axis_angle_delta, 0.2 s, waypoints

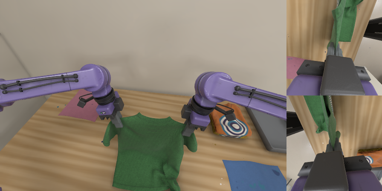R 422 -110 236, -8 13 -99, 100 0 -8, 7. L 424 146 234, -8 -26 -96, -100 2 8, 6. Base. Head 8 44. Camera 132 11 681, 71 10 -69, 14 -99 0

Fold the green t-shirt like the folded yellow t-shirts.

right position: 4.0 0.0 -4.0; rotation: -0.94 -0.29 -0.16 0.3; gripper: 0.7
left position: 4.0 -0.1 -3.9; rotation: 0.99 0.15 0.00 1.0; gripper: 0.0
